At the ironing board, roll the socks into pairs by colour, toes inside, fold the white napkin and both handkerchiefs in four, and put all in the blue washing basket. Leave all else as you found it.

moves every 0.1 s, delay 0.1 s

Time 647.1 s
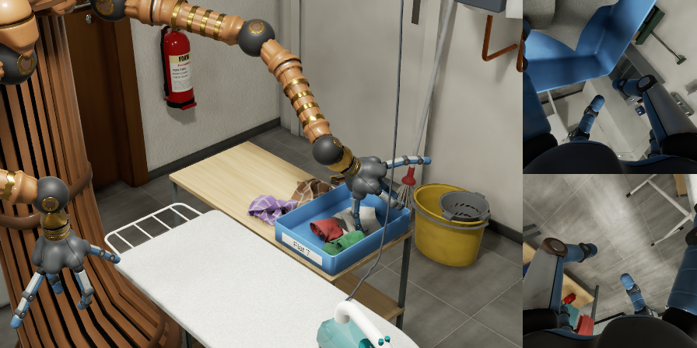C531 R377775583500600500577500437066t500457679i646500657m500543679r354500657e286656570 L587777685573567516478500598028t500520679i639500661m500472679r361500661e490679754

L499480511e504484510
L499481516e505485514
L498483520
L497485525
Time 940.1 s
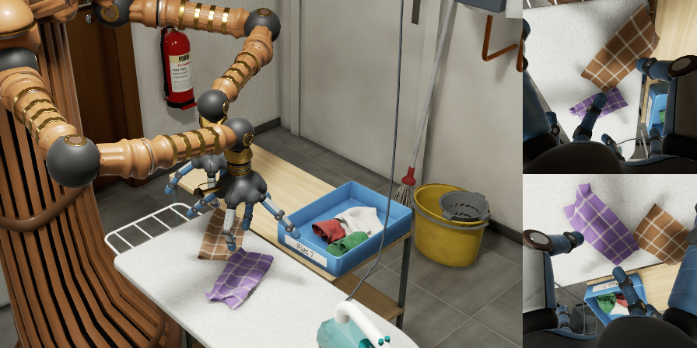C531 R479770635501600502537498593070t500431679i646500657m500520679r354500657e395680573 L461770673499600498517502599070t500570679i639500661m500480679r362500662e493682772

R499521502e502523502 L499521501e499523499
R499516501e502518502 L499516501e500518499
R499514501e502517501 L499515502e500517499
R499517501e502520501 L499517502e500520500
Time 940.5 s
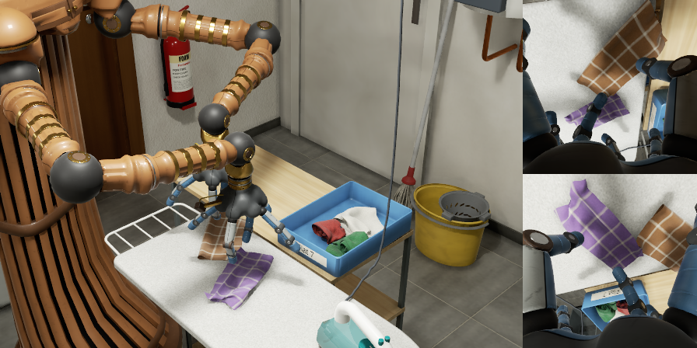C531 R479779635501600502537498593070t500431679i646500657m500520679r354500657e395689573 L461779673499600498517502599070t500570679i639500661m500480679r362500662e493691772

R499519501e503522502 L499520501e500522499
R499521501e503523502 L500521501e500523499
R500521501e503524502 L500521501e500523499
R500521501e502524502 L499521501e500523499
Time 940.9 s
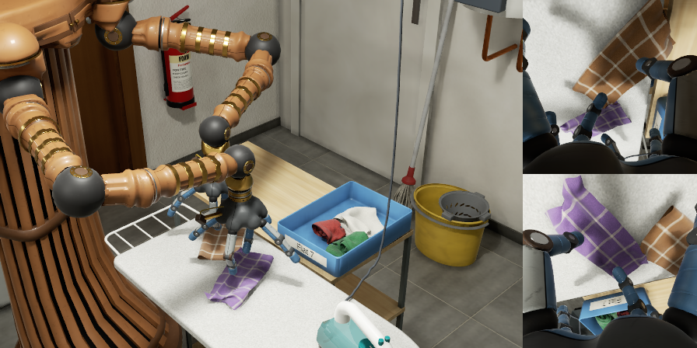C531 R479789635501600502537498593070t500431679i646500657m500520679r354500657e395698573 L461789673499600498517502599070t500570679i639500661m500480679r362500662e493700772

R499520502e502523502 L499520501e500523499
R499516502e502520501 L499516502e500520500
R499509501e502515501 L499510502e500514500
R499503501 Le500506499
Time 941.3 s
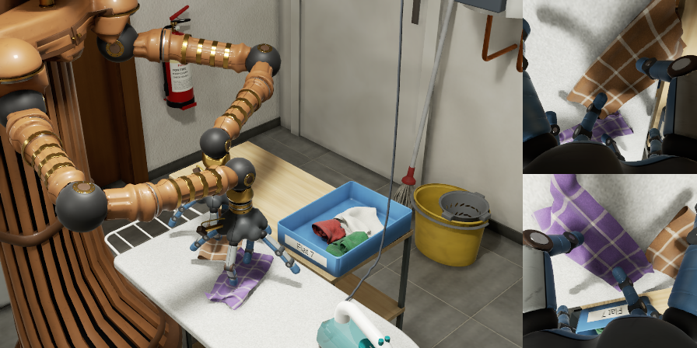C531 R479796635501600502537498593070t500431679i646500657m500520679r354500657e395706573 L461796673499600498517502599070t500570679i639500661m500480679r362500662e494708772

hold
hold
hold
L500501501
R500501501 L500502501
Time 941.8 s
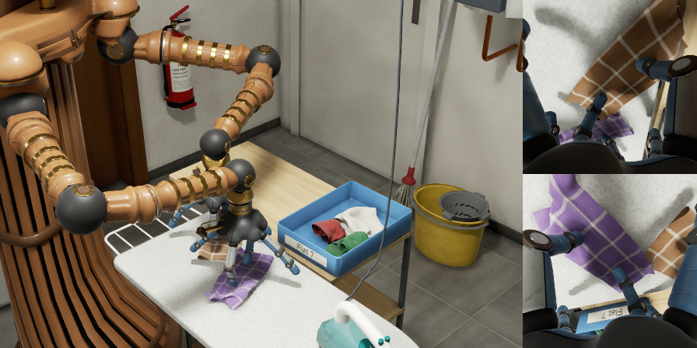C531 R479796635501600502537498593070t500431679i646500657m500520679r354500657e395707573 L461796673499600498517502599070t500570679i639500661m500480679r362500662e494708772

R499503501 L499503501
R499505501 L499505501
R499506501 L499507501
R499507501 L500508501
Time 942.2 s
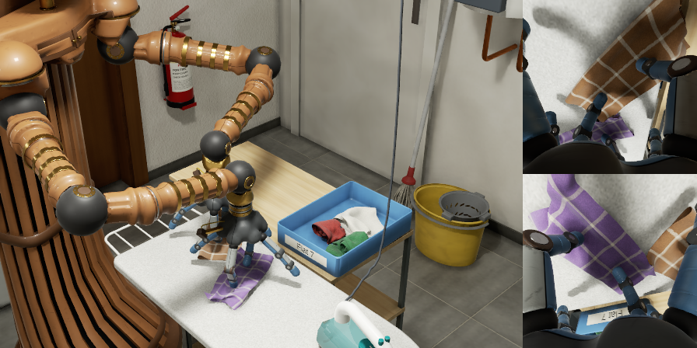C531 R479798635501600502537498593070t500431679i646500657m500520679r354500657e395708573 L461798673499600498517502599070t500570679i639500661m500480679r362500662e493710772

R500507501 L500507501
R500506501 L499506502
R500504501 L499504502
R500504501
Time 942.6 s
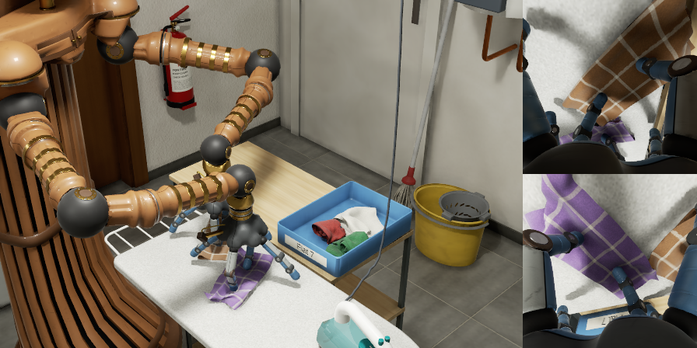C531 R479800635501600501537499593070t500431679i646500657m500520679r354500657e396709574 L461800673500600498517502599070t500570678i639500661m500480679r362500662e493711771

L499504501
hold
hold
Rt500514500
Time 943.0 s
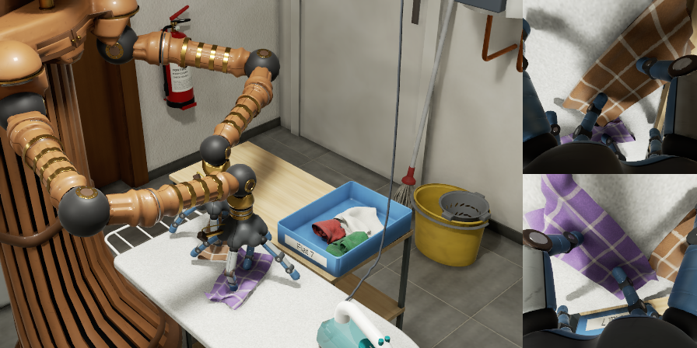C531 R479800635500600501537499593070t500430679i646500657m501519678r354500657e396709574 L461800672500600499517501599070t500570678i639500661m500481678r362500662e493711771

Rt500507504
Rt500507504
Rt500508504
Rt500508503
Rt500508503
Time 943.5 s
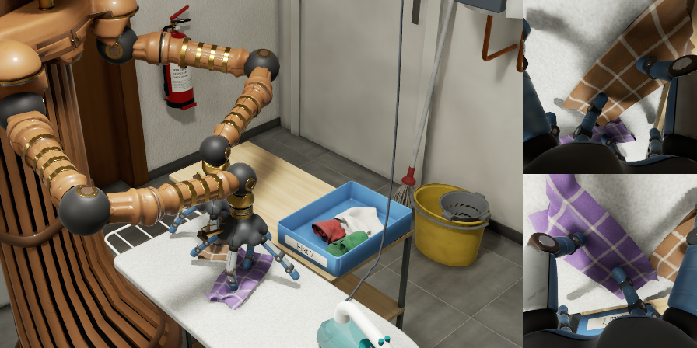C531 R479800634500600499537501593065t500435683i646500657m501520679r354500657e397708574 L461800672500600499517501599070t500570678i639500661m500481678r362500662e493711770

Rt500509503
Rt500511502
Rt500514501
Rt500517499
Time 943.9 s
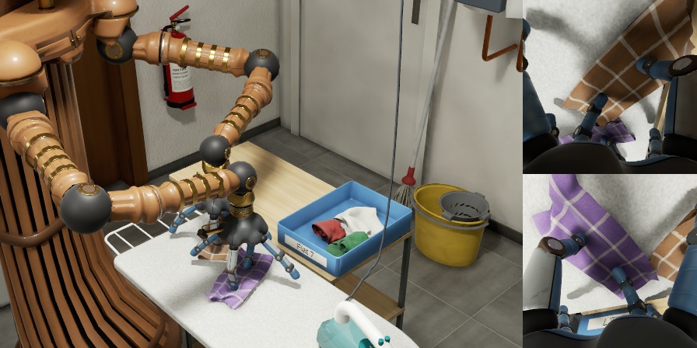C531 R479799634499600497537503593063t500437687i646500657m501520679r354500657e398708574 L461800672500600499517501599070t500570678i639500661m500481678r362500662e493711770

Rt500518499
Rt500519498
Rt500519498
Rt500519498
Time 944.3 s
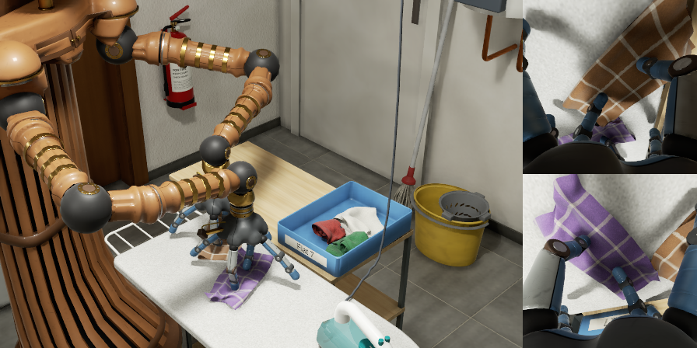C531 R479799633499600497538503593057t500443687i646500657m501520679r354500657e398707574 L461800672500600499517501599070t500571678i639500661m500481678r362500662e493711770

Rt500519498
Rt500519497
Rt500519497
Rt500519497
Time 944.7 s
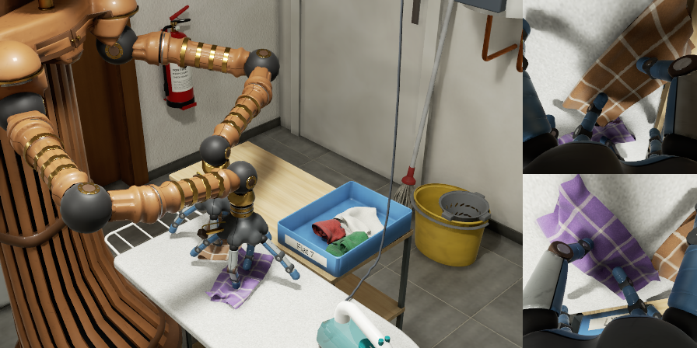C531 R479799633499600497537503593050t500451687i646500657m501520679r354500657e398707574 L461800672500600499517501599070t500571678i639500661m500481678r362500662e493711770

Rt500518497
Rt500518496
R499509506t500519496
Rt500518496
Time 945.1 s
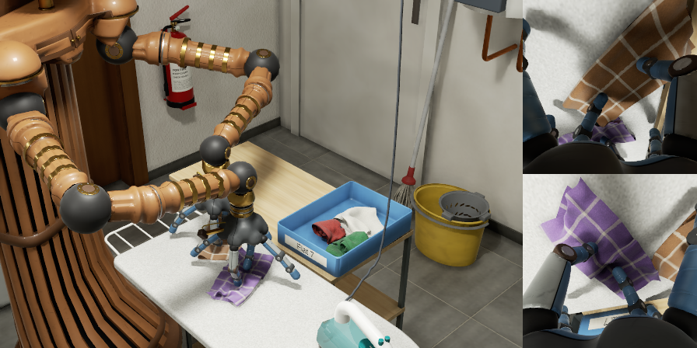C531 R479799634500600497537502593039t500461685i646500657m501520679r354500657e397708574 L461800672500600499517501599070t500571678i639500661m500481678r362500662e493711771

Rt500517496
Rt500517495
Rt500516495
hold
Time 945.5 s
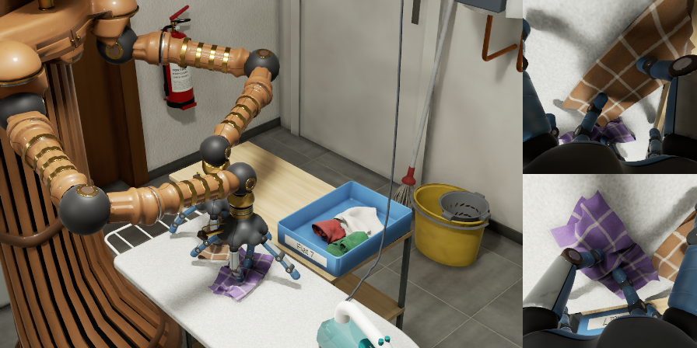C531 R479800634500600499537501593021t500479681i646500657m501520679r354500657e397709574 L461800672500600499517501599070t500571678i639500661m500481678r362500662e493711771

hold
hold
hold
hold
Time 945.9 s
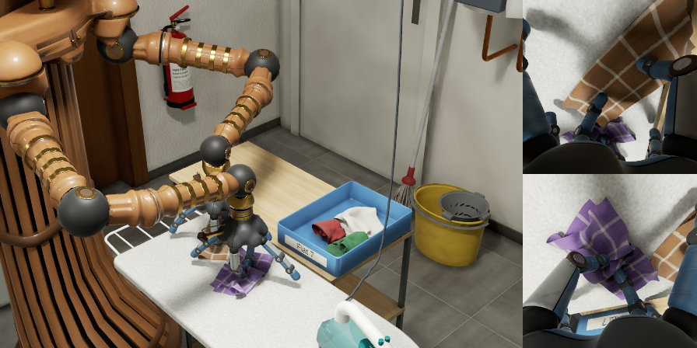C531 R479800634501600501537499593014t500486678i646500657m500519678r354500657e396709574 L461800672500600499517501599070t500571678i639500661m500481678r362500662e493711771

hold
hold
Lt500486501
Lt500493504
L499504502t500493504
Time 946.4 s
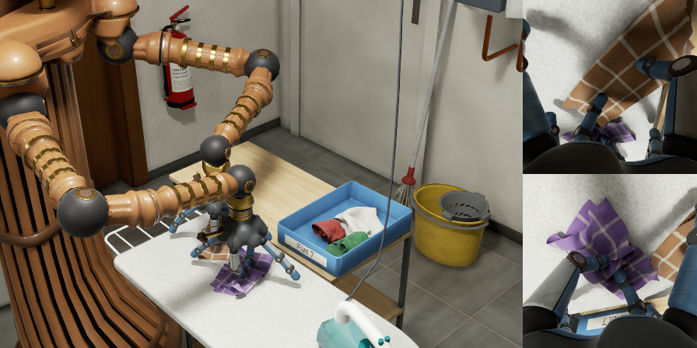C531 R479800635501600501537499593014t500486678i646500657m500519678r354500657e396709573 L461800673500600500517500599067t500567680i639500661m500481678r362500662e493711770

Lt500492504
Lt500492504
hold
Lt500492503
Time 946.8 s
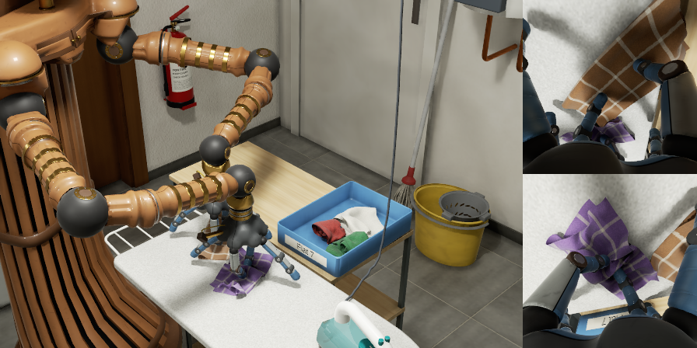C531 R479800635501600501537498593014t500486678i646500657m500519678r354500657e396710573 L461799673500600502517498599065t500565685i639500661m500480679r362500662e493710769

Lt500491503
hold
Lt500486501
Lt500480499
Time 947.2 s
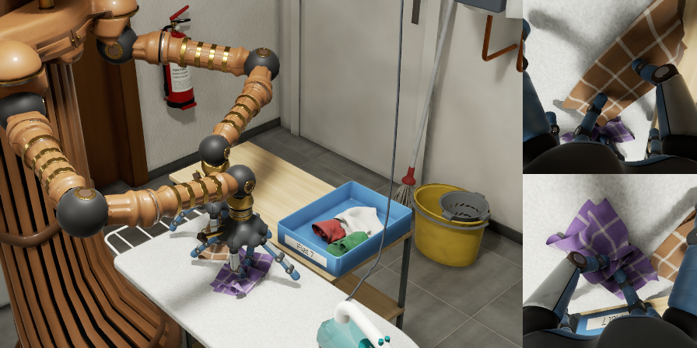C531 R479800635501600501537498593014t500486678i646500657m500519678r354500657e396710573 L461799673501600503517497599064t500564688i639500661m500480679r362500662e493709768

Lt500478498
Lt500477497
Lt500477497
Lt500478497
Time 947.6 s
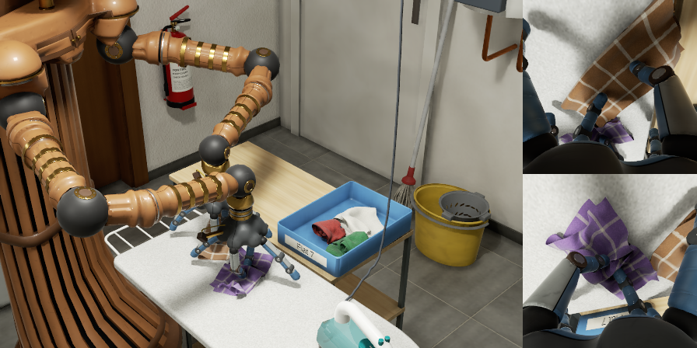C531 R479800635501600501537499593014t500486678i646500657m500519678r354500657e396710574 L462799674501600504517496599057t500557688i639500661m500480679r362500662e493709768

Lt500475495
Lt500473493
Lt500473492
Lt500476492
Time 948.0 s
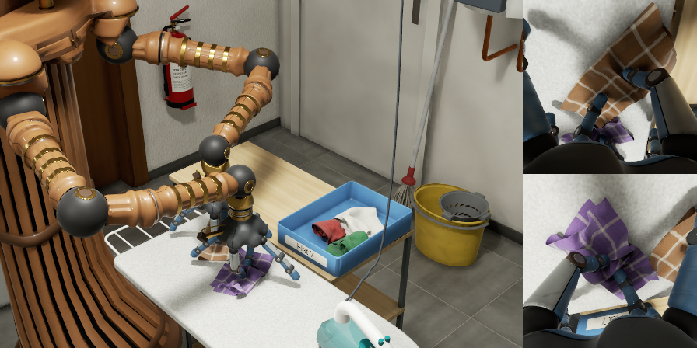C531 R479800635501600501537498593014t500486678i646500657m500519678r354500657e396710574 L461800673500600503517497599037t500536683i639500661m500480679r362500662e493710769

Lt500482494
Lt500488496
hold
hold
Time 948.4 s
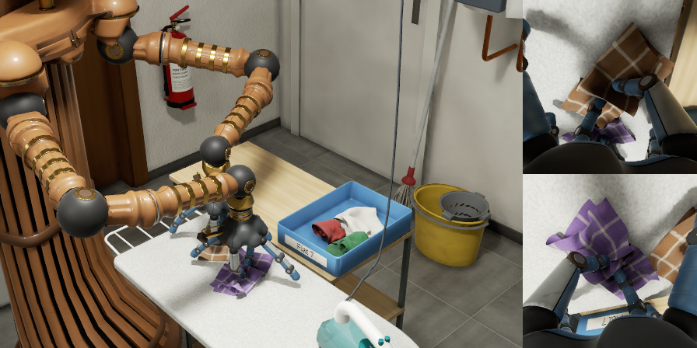C531 R479800635501600502537498593014t500486678i646500657m500519678r354500657e395710573 L461801673500600499517501599016t500518677i639500661m500483677r362500662e493711771

hold
hold
hold
hold
hold
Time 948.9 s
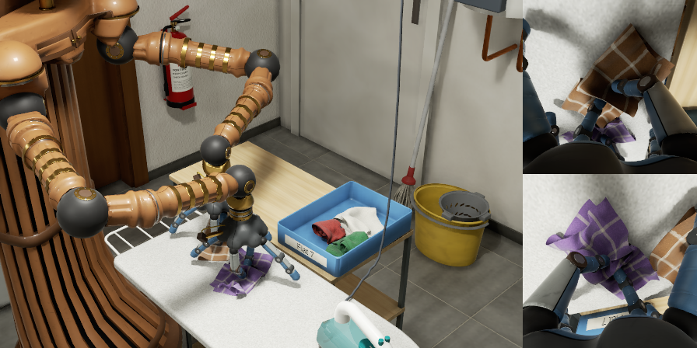C531 R479800635501600502537498593014t500486678i646500657m500519678r354500657e395710573 L461801673499600498517502599015t500518676i639500661m500483677r362500662e493711771

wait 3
R499500502499500500500 L499499501501500500500
R499497502 L499496501502500500500
R500496502499500501500
R499497501 L499498501
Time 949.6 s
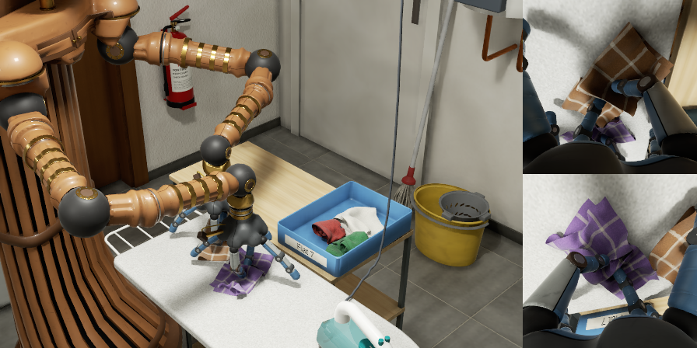C531 R479800635500600500537500593015t500486679i646500657m500520679r354500657e396709574 L461800673499600500517500599017t500518677i639500661m500481679r362500662e493711770

hold
L499499501
hold
hold
R500500500
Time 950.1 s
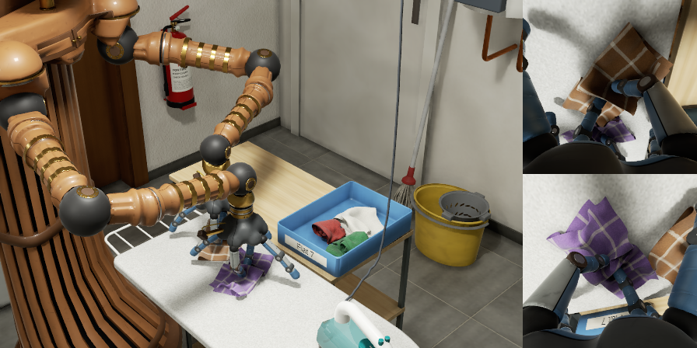C531 R479799635500600500537500593015t500485679i646500657m500520679r354500657e396709574 L461800673499600500517500599018t500518677i639500661m500481679r362500662e493711770

L500500501
hold
hold
Lt500490499m500506500
Lm500507499
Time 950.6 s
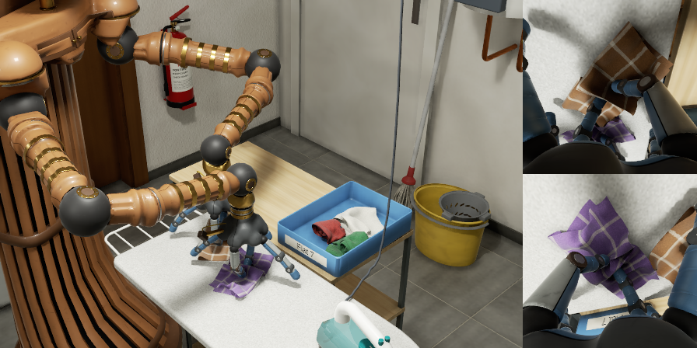C531 R479800635500600500537500593015t500485679i646500657m500520679r354500657e396709574 L461800673499600500517500599015t500516677i639500661m500481679r362500662e493711770

Lt500491499m500508498
Lt500492498m500510496
Lt500495499m500510495
Lm500510495
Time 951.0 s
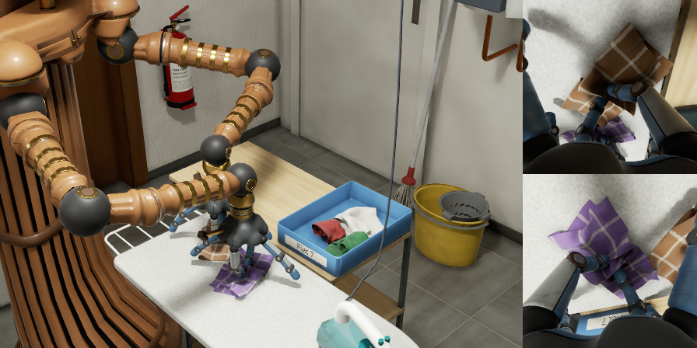C531 R479800635500600500537500593015t500485679i646500657m500520679r354500657e396709574 L461800673499600500517500599000t500507677i639500661m500487678r362500662e493711770

Lm500511494
hold
hold
Lm500511494
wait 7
Rt500511496m500493499
hold
Rm500493499
Rm500491497
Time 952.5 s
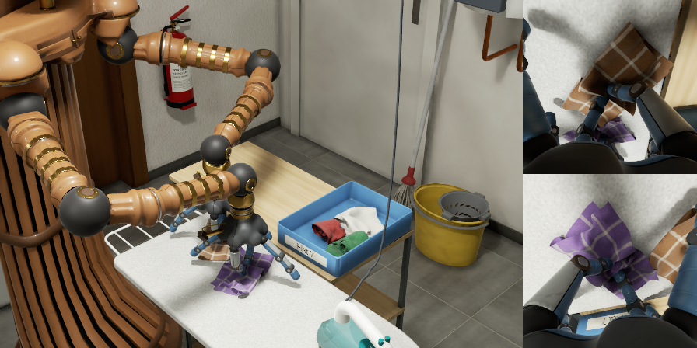C531 R479800635500600500537500593001t500495676i646500657m500515679r354500657e396709574 L461800673499600500517500599000t500507677i639500661m500488678r362500662e493711770

Rm500490495
Rm500489495
Rm500489494
hold
Rm500488494
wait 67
R500497501 L499497500
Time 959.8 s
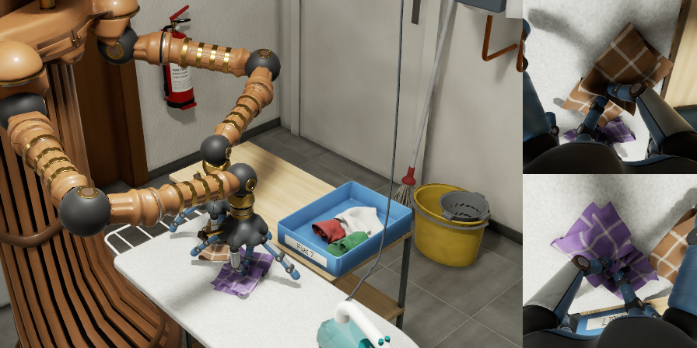C531 R479800635500600500537500593000t500493677i646500657m500512679r354500657e396709574 L461800673499600500517500599000t500507677i639500661m500488678r362500662e493711770

R499494501501499499500e501496500 L499494500500500499500
R499490502 L500490500
R499486502501499499500 L500486500
R499484503502499500500 L500483500
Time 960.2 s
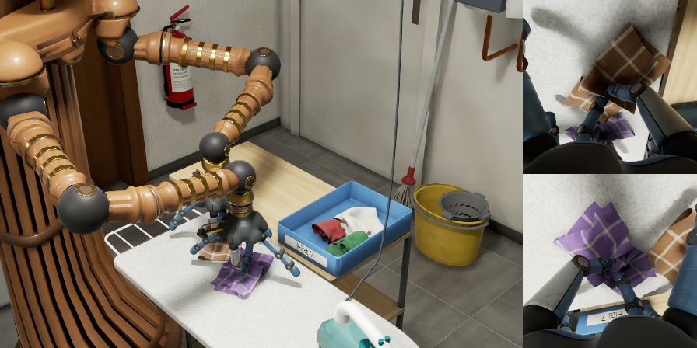C531 R479796635501600501536498593000t500493677i646500657m500512679r354500657e396706573 L462796672500600500517500599000t500507677i639500661m500488678r362500662e493709770

R498484503502499500500 L500482500500501499500e501489498
R499484503502499499500 L500483500e501488498
R499485502502499499500 L499485499e501491499
R499489502501499500500 L499489500
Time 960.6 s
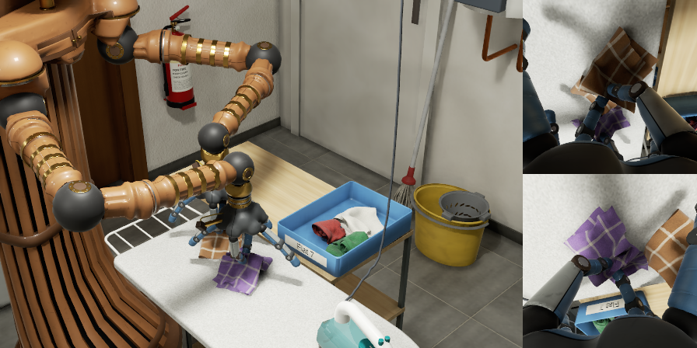C531 R479789636502600505534495594000t500493677i646500657m500512679r354500657e394704572 L462789671501600500518500598000t500507677i639500661m500488678r362500662e494704769

R499493502 L499492501500501500500
R499496502
hold
hold
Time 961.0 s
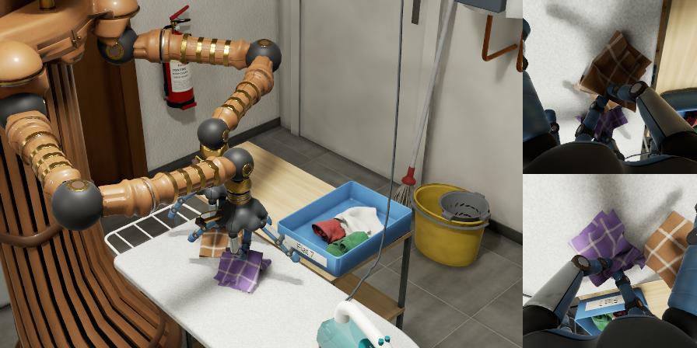C531 R478787636502600505534495594000t500493677i646500657m500512679r354500657e394703572 L462787671501600500518500598000t500507677i639500661m500488678r362500662e494703769

hold
hold
R500499501
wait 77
Lm500511494
hold
hold
hold
hold
hold
hold
R499495502501500499500 L500494501500500499500
R498490503502500499500 L500488501499501499500
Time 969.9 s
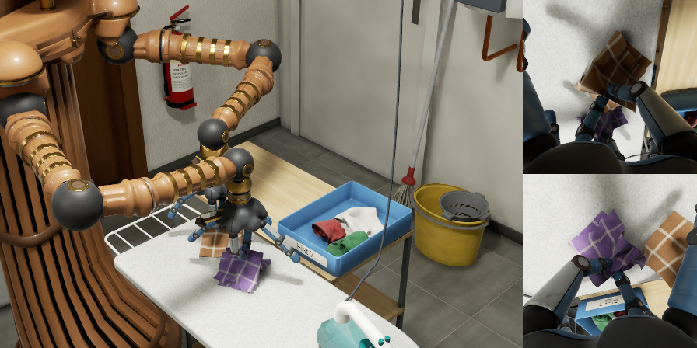C531 R479787636502600506534494594000t500493677i646500657m500512679r354500657e393703571 L462786671502600500518500598000t500507677i639500661m500488678r362500662e494702769

R497483504503500499500 L500478501499503498500
R498476505504500499500 L501469501500504498500e501481500
R498473507505500499500e497492498 L503466502500505498500e502477501
R498476508505500498500 L504469503499507497500
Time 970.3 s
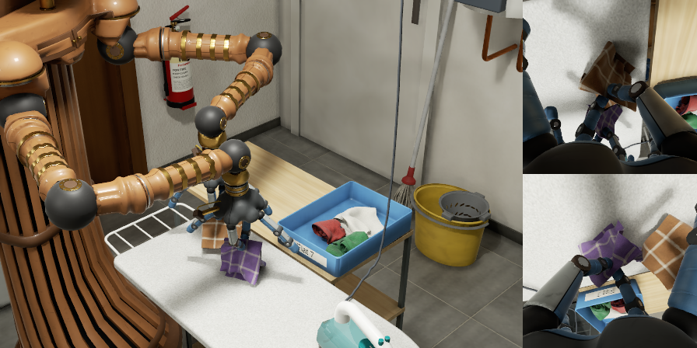C531 R478778638504599511534488593000t500493677i646500657m500512679r354500657e390700570 L463774671505600499524500597000t500507677i639500661m500488678r362500662e494694770

R498483509504504498500 L506479505499509498500
R498490511503509499500 L508488507500511499500
R500493512502511499500 L510492509500512499500
R501494512501512500500 L512493511499513499500
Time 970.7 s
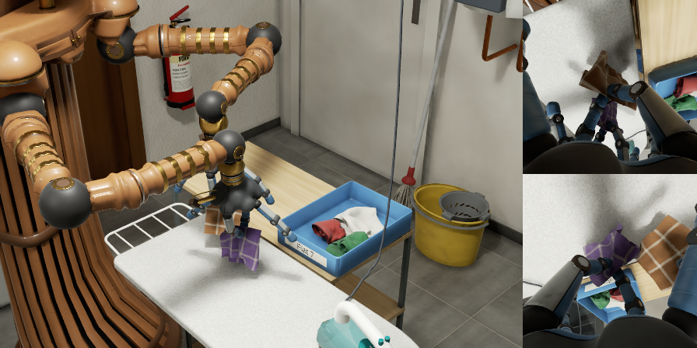C531 R478772642508598515543483588000t500493677i646500657m500512679r354500657e389700569 L466767674507600497540500592000t500507677i639500661m500488678r362500662e495690774

R501494513501512500500 L515494514499514499500
R502494514501512499500e508496504 L517494516500514500500e500496521
R502495514500512499500 L519495517500513500500
R502496515501512499500 L520495518500513499500
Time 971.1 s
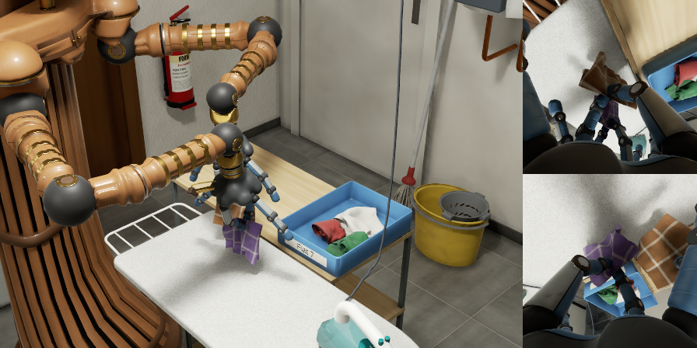C531 R479770647511598514559482578000t500493677i646500657m501512679r354500657e392698570 L474765680506600495559501581000t500507677i639500661m500488678r362500662e495689784

R503497516501512499500 L521496519500513499500
R503497516501513499500 L521497519499513499500
R503497516501513499500 L521497519499513499500e497499524
R503498517501512500500 L521497519500513499500
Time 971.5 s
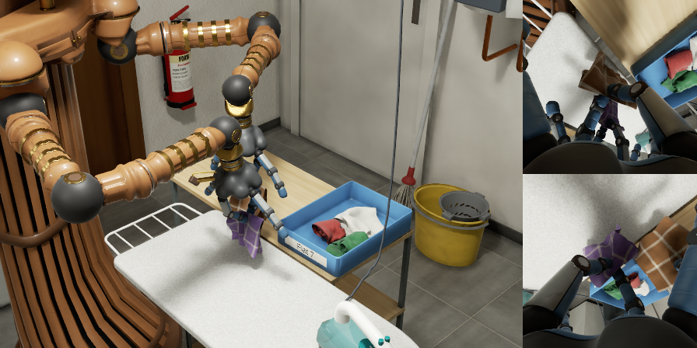C531 R481769654515598513574480565000t500493677i646500657m501512679r354500657e395699572 L484764687506600492574501567000t500507677i639500661m500488678r362500662e494689796

R502499517501512500500 L520498518500513499500
R502499518501512499500 L518500516500513499500
R503499519500513499500e516499511 L518499515500513499500
R503499519500513500500e518496512 L518499515499513500500
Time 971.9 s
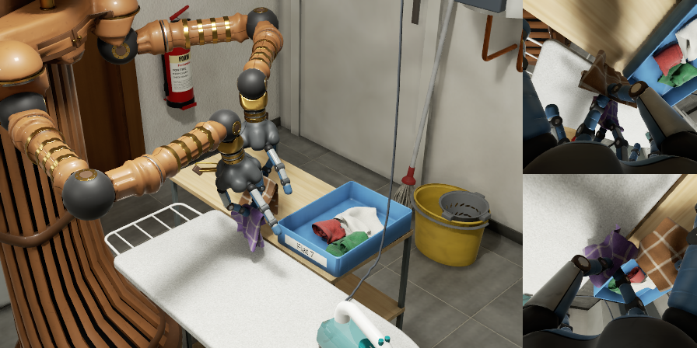C531 R483769662518598511585479549000t500493677i646500657m501512679r354500657e401698576 L493764694505599491587500550000t500507677i639500661m499488678r362500662e492689805

R503500520500513500500 L517500515499513500500e496503517
R502500522500513500500 L517500516500513500500
R503499523500513499500 L518499515500513499500
R502502524500513499500 L517502515500513499500
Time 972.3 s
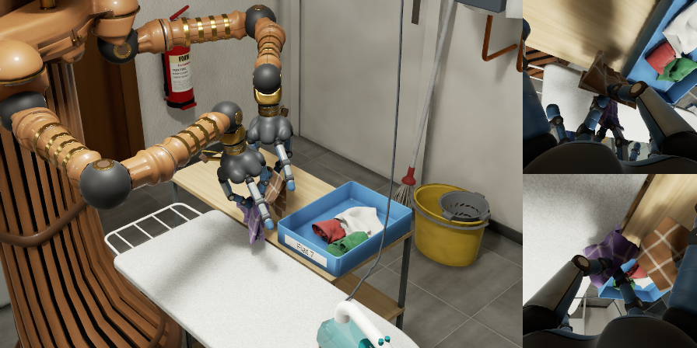C531 R485769671520598507593479530000t500493677i646500657m501512679r354500657e410697582 L501764701503599490595500531000t500507677i639500661m499488678r362500662e490690812

R503501525500514500500 L518501515500513499500
R504501525500514500500 L517501514500513500500
R504501525500513500500 L517501514499514500500
R503501525500513500500 L517501514499514500500e497502508
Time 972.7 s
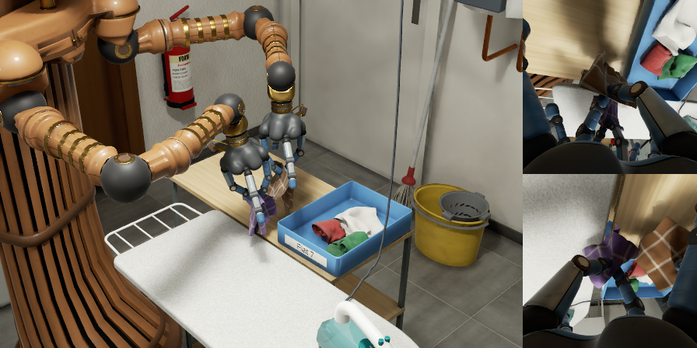C531 R487770682521598502597479510000t500493677i646500657m501512679r354500657e419698591 L510765707501599488600500510000t500507677i639500661m499488678r362500662e489693818

R504501526500513499500e521502524 L516501514500513499500e499503506
R505501525500513499500e521500526 L516501514500513499500e498504505
R505502525500513500500e520501526 L516501513500513500500
R505502525500513500500 L516502512500513500500
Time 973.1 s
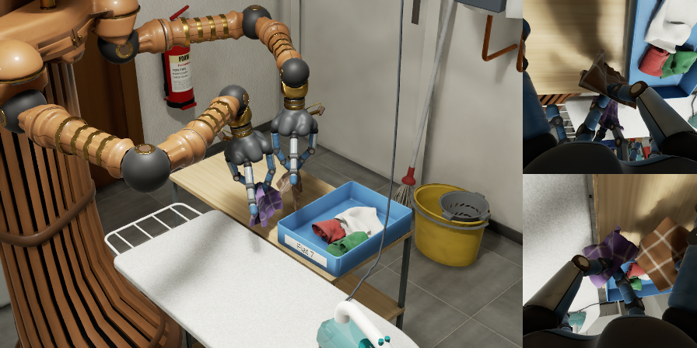C531 R490771693521598497597479489000t500493677i646500657m501512679r354500657e429699602 L518766714498599488599500489000t500507677i639500661m499488678r362500662e487693822

R506502525500513499500 L515502511500513499500
R506502525500513499500 L514503511500513499500
R507503525500513500500 L514503511500513499500
R508504525501513500500e516504531 L515504511500513499500
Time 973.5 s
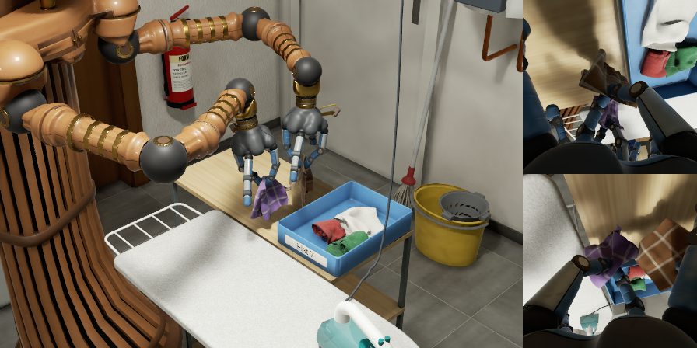C531 R494773705520598493593479469000t500493677i646500657m501512679r354500657e437701615 L525767719496599488595500468000t500507677i639500661m499488678r362500662e487696823

R508505525500514499500e515503531 L514505510500513499500
R508505525500514499500e514505532 L513506510500513499500
R509505526500513499500e513506533 L513507510500513499500
R510505526500513499500e512505534 L513506509500513499500
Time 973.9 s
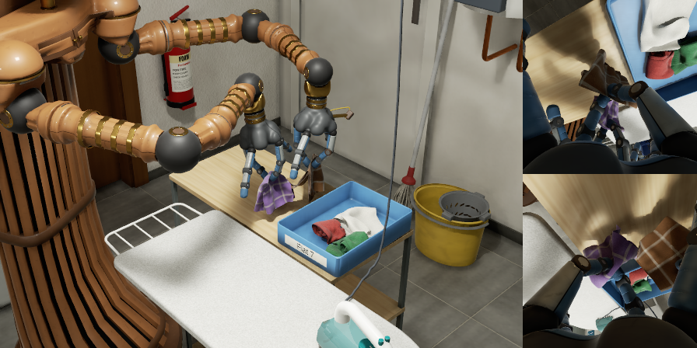C531 R498775716518598489584479450000t500493677i646500657m501512679r354500657e443702629 L532771724494599489586499449000t500507677i639500661m499488678r362500662e486698824

R508506524501511499500e510506531 L511506508500512499500
R507505520501510499500 L510505506500510499500
R505502514500507499500 L506503504500507499500
R502501508500504499500 L503501502500504499500
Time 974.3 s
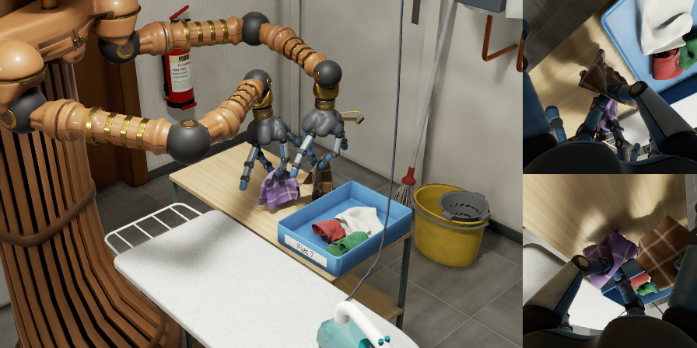C531 R502778725516598486575479438000t500493677i646500657m501512679r354500657e447704640 L537773727493599489577498436000t500507677i639500661m499488678r362500662e487700823

R500500503 L500500501
hold
hold
hold
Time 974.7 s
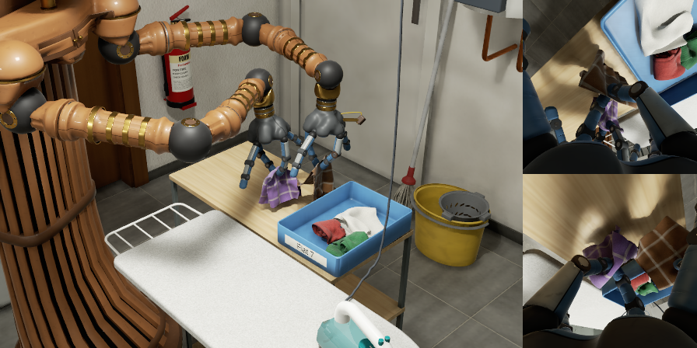C531 R503778726516598486574478436000t500493677i646500657m501512679r354500657e447704641 L537774727494599490576498435000t500507677i639500661m499488678r362500662e486700823

hold
L499499499500501500500
R498499499
R498498498
hold
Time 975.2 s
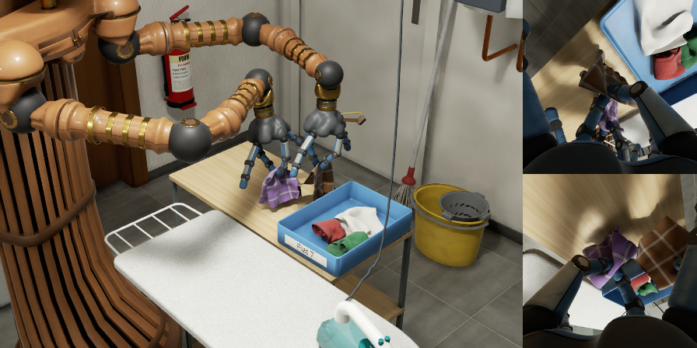C531 R503778726516598486574478436000t500493677i646500657m501512679r354500657e447704641 L537774727493599490576498435000t500507677i639500661m499488678r362500662e487700823

hold
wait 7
R499500497 L499499498500499500500
R500500494 L500499496
R502501490500499501500 L502501492500498500500e504499490
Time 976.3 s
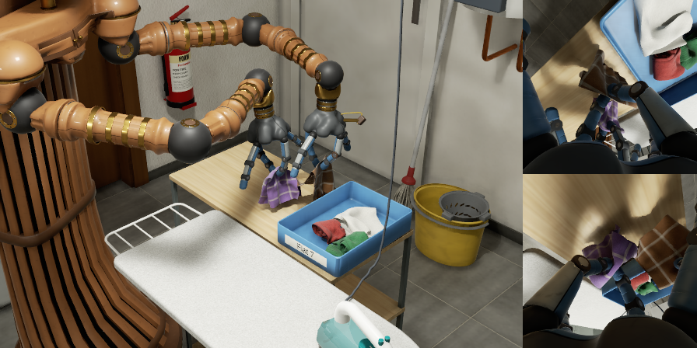C531 R503778725516598486574478436000t500493677i646500657m501512679r354500657e447704640 L537774726493599489576498435000t500507677i639500661m499488678r362500662e487700822

R504501487 L504502489500496499500
R506502483500499500500 L506502487500495499500
R507503482500498499500 L506503486500495499500
R508503482e497500490 L507504486500494499500
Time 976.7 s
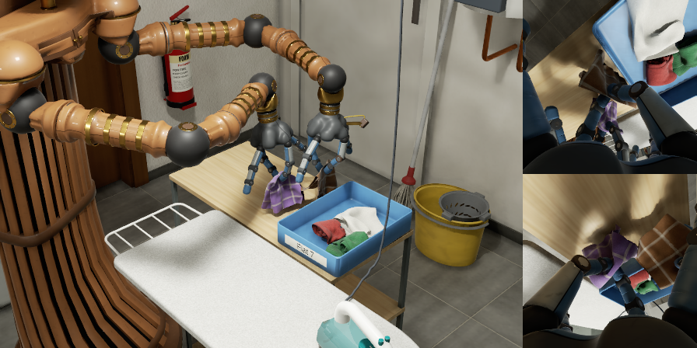C531 R506779718516598486576479438000t500493677i646500657m501512679r354500657e445705635 L541775721495599489581498441000t500507677i639500661m499488678r362500662e489700817

R508502483500498500500e497500491 L508505486499494499500
R509502484e497501492 L509505486499495499500
R510502485500499500500e498503495 L509506487500496499500
R511502486e498503496 L509506487
